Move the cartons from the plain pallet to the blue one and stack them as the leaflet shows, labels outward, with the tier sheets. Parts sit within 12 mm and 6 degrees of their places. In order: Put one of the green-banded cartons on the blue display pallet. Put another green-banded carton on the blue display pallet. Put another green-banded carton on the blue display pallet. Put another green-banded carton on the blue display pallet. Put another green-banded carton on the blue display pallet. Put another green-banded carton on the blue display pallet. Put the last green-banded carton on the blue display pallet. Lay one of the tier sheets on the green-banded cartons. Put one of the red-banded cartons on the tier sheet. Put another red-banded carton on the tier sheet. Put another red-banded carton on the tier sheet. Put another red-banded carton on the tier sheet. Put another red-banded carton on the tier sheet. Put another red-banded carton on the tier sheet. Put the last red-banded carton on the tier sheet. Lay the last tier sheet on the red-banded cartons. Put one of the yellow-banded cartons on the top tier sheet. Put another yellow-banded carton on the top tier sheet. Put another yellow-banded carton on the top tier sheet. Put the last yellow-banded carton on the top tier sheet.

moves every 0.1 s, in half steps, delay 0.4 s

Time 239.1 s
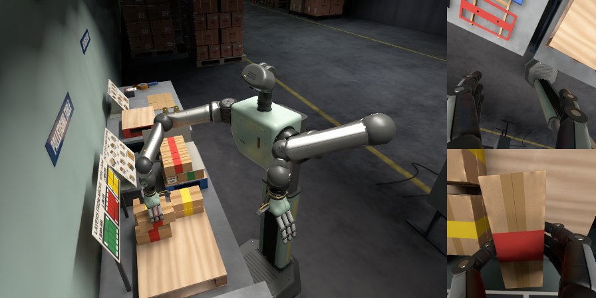C533 R400767514499600500542500409066t500455645i523539646m500539647r477539647e415670578 L536703432500600500441500580126t500576645i523426647m500426647r477426647e610608438

R522480629501474499500
R520478628500474500500
R520480628500474500500
R522478629501474499500
R523480625501474499500
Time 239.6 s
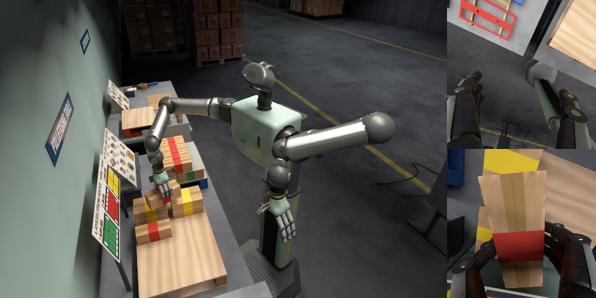C533 R406759551500600500565500424066t500455645i523539646m500539647r477539647e418661618 L536703432500600500441500580126t500576645i523426647m500426647r477426647e609608438

R522480623500474500500
R520478625500474500500
R522480626500474500500
R523488622500474500500
R525494629503474500500e599488561 Le497500500
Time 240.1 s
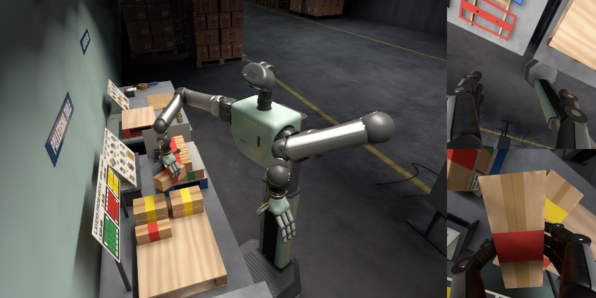C533 R411754586500600499582500442066t500455645i523539646m500539647r477539647e438662650 L536703433500600500441500580126t500576645i523426647m500426647r477426647e609608438

R522494626503474500500e592458547
R522496629500474500500e587434534
R522496626500474500500e576424522
R520494622501474501500e566438513
R520494628501472501500
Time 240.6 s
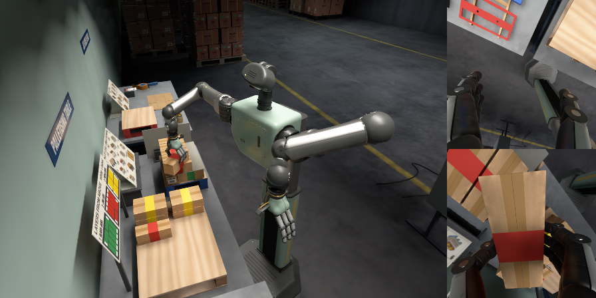C533 R417752620501600500593499464066t500455645i523539646m500539647r477539647e465660669 L536703433500600500441500580126t500576645i523426647m500426647r477426647e609608438

R520496628501472501500
R523496628501474501500
R523496628500474500500e537482503
R523494628500474500500
R522496623501474501500
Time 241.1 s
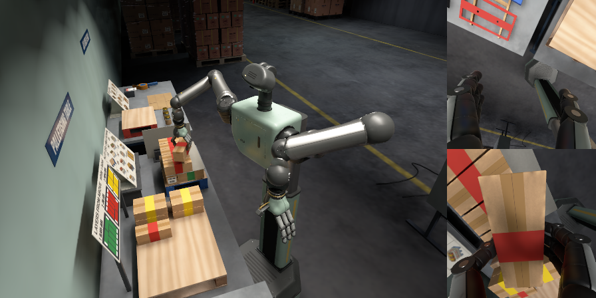C533 R422752655501600500599499489066t500455645i523539646m500539647r477539647e483645673 L536703433500600500441500580126t500576645i523426647m500426647r477426647e609608438

R522496623501474501500
R521508621501474501500
R519532611501476501500
R517560587501482501500e463540502
R512582559501488501500e458558503
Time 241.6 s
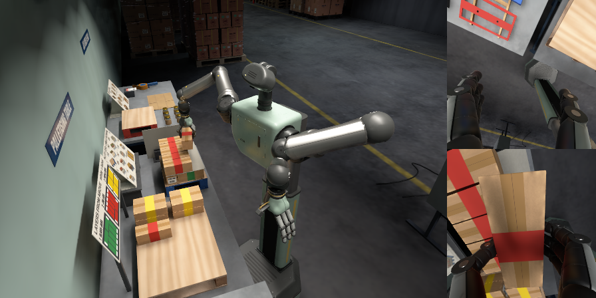C533 R427752689501600500599499513066t500455645i523539646m500539647r477539647e488640673 L536703433500600500441500580126t500576645i523426647m500426647r477426647e609608438

R508586534501492501500e462560501
R505568515e472550499
R504542504
R503516497501500501500
hold
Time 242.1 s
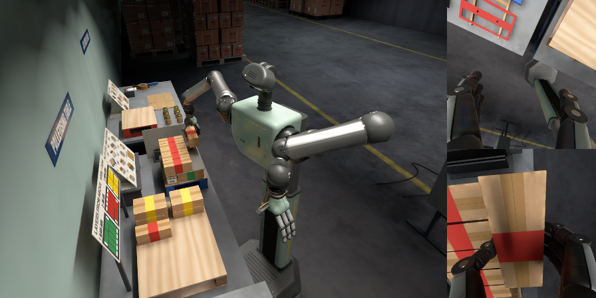C533 R431770711500600499596500528066t500455645i523539646m500539647r477539647e479651673 L536703433500600500441500580126t500576645i523426647m500426647r477426647e609608438

hold
hold
hold
hold
R504494496
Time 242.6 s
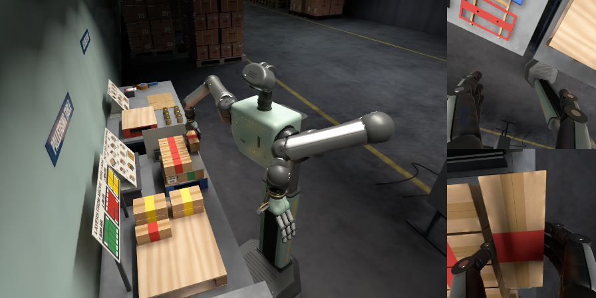C533 R431776711500600500596500529066t500455645i523539646m500539647r477539647e477655673 L536703433500600500441500580126t500576645i523426647m500426647r477426647e609608438

R502494494
R503494497
hold
hold
R501512501
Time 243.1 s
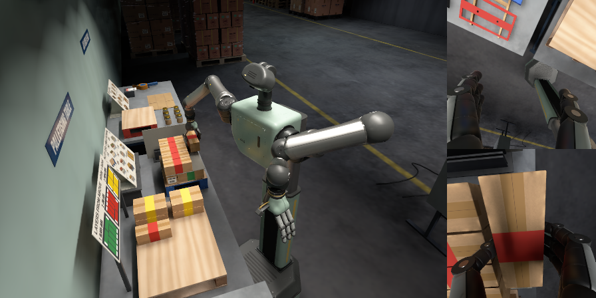C533 R431776711500600500596500529066t500455645i523539646m500539647r477539647e477655673 L536703433500600500441500580126t500576645i523426647m500426647r477426647e609608438

R500530503
R500532503
R501522501500500500500
R503510500
hold
hold
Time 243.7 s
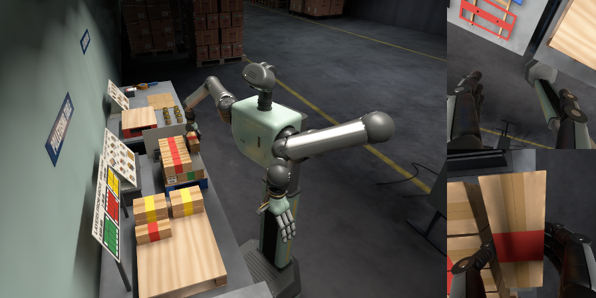C533 R431779711500600500596500529066t500455645i523539646m500539647r477539647e475657673 L536703433500600500441500580126t500576645i523426647m500426647r477426647e609608438

hold
R501498501
hold
hold
hold
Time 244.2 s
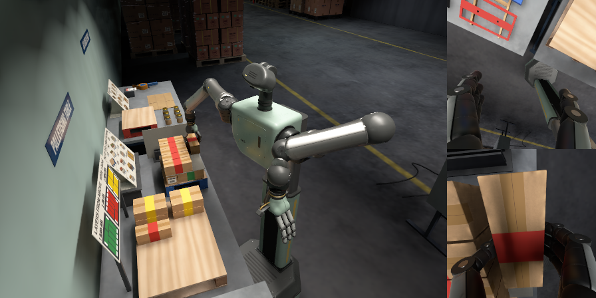C533 R431782712500600500596500529066t500455645i523539646m500539646r477539646e473659672 L536703432500600500441500580126t500576645i523426647m500426647r477426647e609608438

R503496500
hold
hold
hold
hold
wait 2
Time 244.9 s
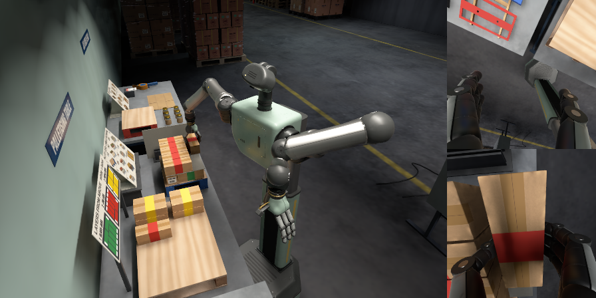C533 R431782712500600500596500529067t500455645i523539646m500539647r477539647e473659672 L536703433500600500441500580126t500576645i523426647m500426647r477426647e609608438

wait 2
Rt500509500i500496500m500495500r500495500
Rt500501500i500499500m500499500r500499500
Rt500499500i500501500m500501500r500501500
hold
R501498499t500499500i500501500m500501500r500501500
Ri500501500m500501500r500501500
Rt500496500i500505500m500505500r500505500
Rt500495500i500507500m500507500r500507500
Rt500496500
Rt500499500
Rt500502500
hold
R504496498498500506500
R506490500493500520500
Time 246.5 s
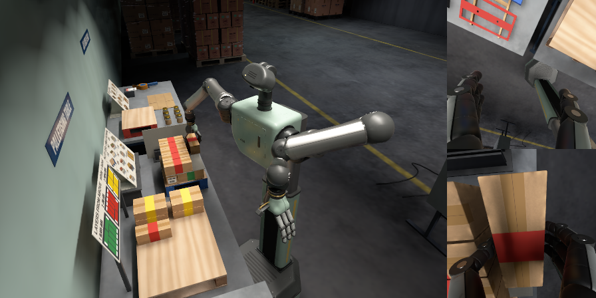C533 R430782712500600500596500529079t500449645i523546647m500546647r477546647e473659672 L536703433500600500441500580126t500576645i523426647m500426647r477426647e609608438

R508484499491500532500
R510480501489500536500
R510478501489500536500
R510478501489500536500
R506482500490500529500
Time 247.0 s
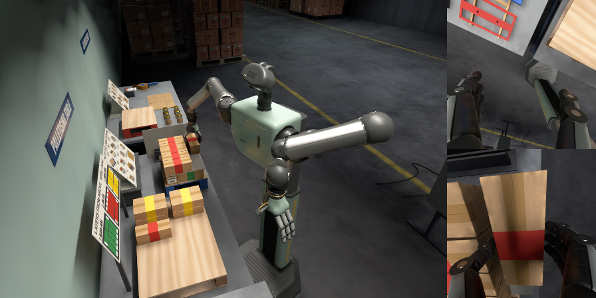C533 R431781712491600497595510529079t500450645i523547646m500547647r477547647e478658674 L536703433500600500441500580126t500576645i523426647m500426647r477426647e609608438

R499490499495500514500
R487496497
R481498494
R480500493
R480500493m500499500r500499500
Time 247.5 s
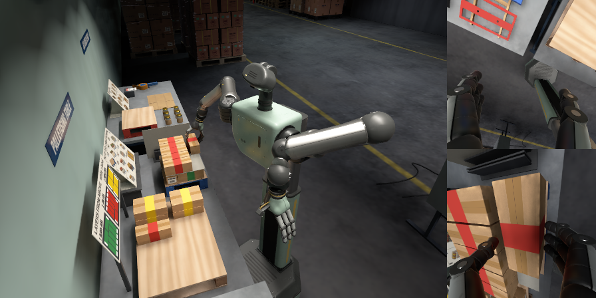C533 R432776712462592488588540527079t500450645i523547646m500547647r477547647e500659677 L536703433500600500441500580126t500576645i523426647m500426647r477426647e609608438

R484498494i500499500
R490498496
R496500496i500498500m500498500r500498500
hold
hold
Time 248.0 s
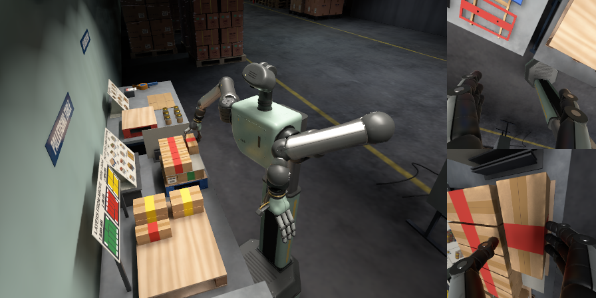C533 R427776711463592488588539526080t500451645i523549646m500549647r477549647e497659677 L536703433500600500441500580126t500576645i523426647m500426647r477426647e609608438

R499498499i500498501m500498500r500498500
hold
R501484499
R510456498m500498500r500498500e527474500
R510436482500496500500m500498500e530452497
R502434443500486497500m500499500r500499500e521442494
R489452407501478496500i500500499m500501500r500501500e504444493
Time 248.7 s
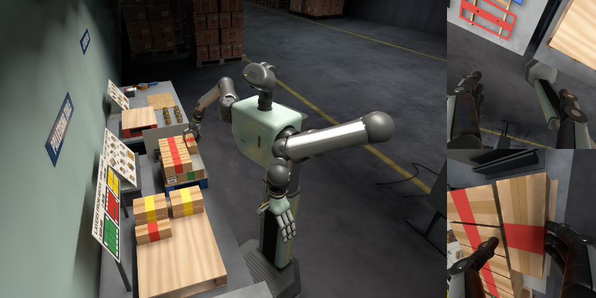C533 R426776710463592488588539527079t500451645i523548647m500548646r477548646e497659677 L536703433500600500441500580126t500576645i523426647m500426647r477426647e609608438

R480476384502472494500m500501500e490456494
R475498374504470493500e476472494
R472502371504470493500i500501500e469484496
R474502373502470494500
R474500370502470494500
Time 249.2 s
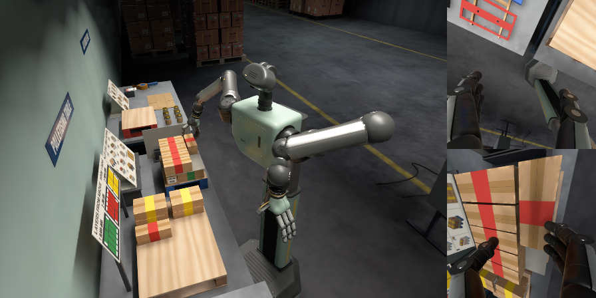C533 R426763699465593486586538535078t500451645i523547647m500547646r477547646e501647676 L536703433500600500441500580126t500576645i523426647m500426647r477426647e609608438

R477502372504470493500
R475500371504470493500e442508494
R475500368505470494500e437518492
R474500370507470495500e426524487
R474502370504468496500e417530482
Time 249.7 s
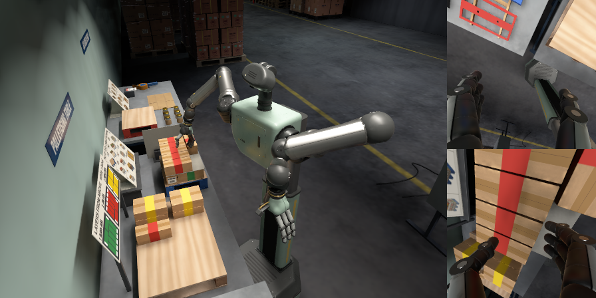C533 R418763661477595481573530561079t500451645i523547647m500547646r477547646e489642674 L536703433500600500441500580126t500576645i523426647m500426647r477426647e609608438

R475502368504468496500e415540478
R475504368505470497500
R474508373508472497500
R475512371508470497500
R475514371507470498500
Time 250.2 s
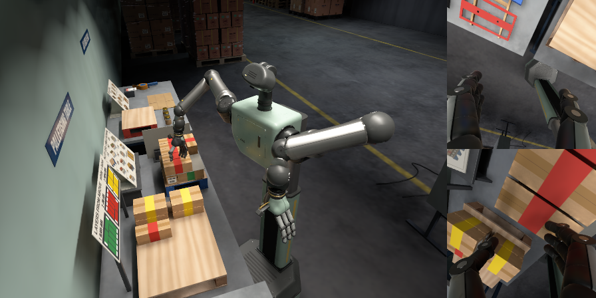C533 R412764630487597481556524579079t500451645i523548647m500547646r477547646e474647671 L536703432500600500441500580126t500576645i523426647m500426647r477426647e609608438

R475516368507470498500
R477516372507470498500
R477516370507470498500
R477516370508470499500e418550382
R477516372507472501500
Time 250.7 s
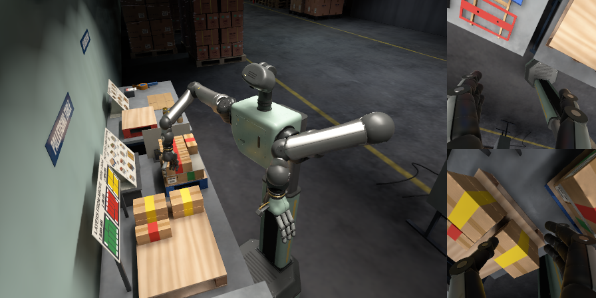C533 R405767594495599484532516593079t500451645i523548647m500547646r477547646e447662658 L536703432500600500441500580126t500576645i523426647m500426647r477426647e609608438

R475516371507470501500
R478518374507470501500
R480516372507470501500e461516354
R478522377507472501500e473504350
R479536388507474504500e489508356
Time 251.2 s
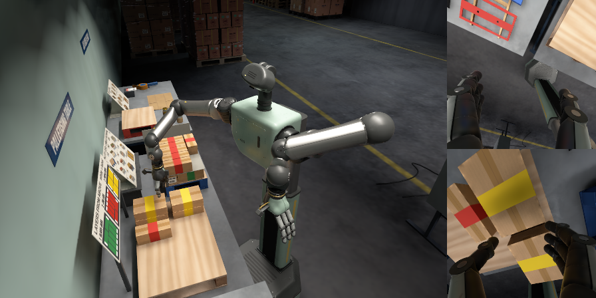C533 R397772555500600491502509600079t500451645i523548647m500547646r477547646e422679622 L536703432500600500441500580126t500576645i523426647m500426647r477426647e609608438

R485544412504480504500e503518382
R492542437503486503500
R495532463501490501500
R499514486
R500502500
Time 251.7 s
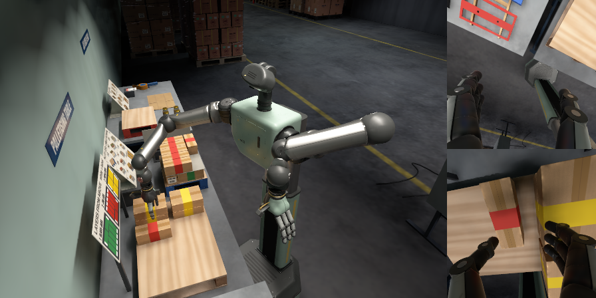C533 R391779526502600498478502598079t500451645i523548647m500547646r477547646e416681590 L536703432500600500441500580126t500576645i523426647m500426647r477426647e609608438

hold
hold
hold
hold
R500498503
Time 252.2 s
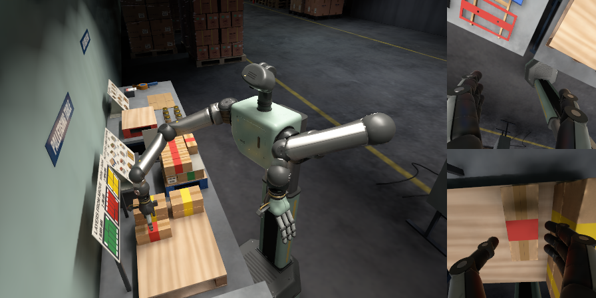C533 R390786516501600500470501596079t500451645i523548647m500547646r477547646e418685577 L536703432500600500441500580126t500576645i523426647m500426647r477426647e610608438

hold
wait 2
R504524504500500503500
R507552507
R506562505
R502556504
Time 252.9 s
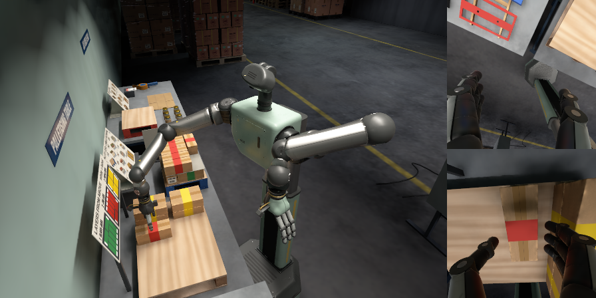C533 R389786516501600499471501596079t500451645i523548647m500547646r477547646e418685577 L536703432500600500441500580126t500576645i523426647m500426647r477426647e609608438

R503544503
R501532501
R501518501
hold
hold
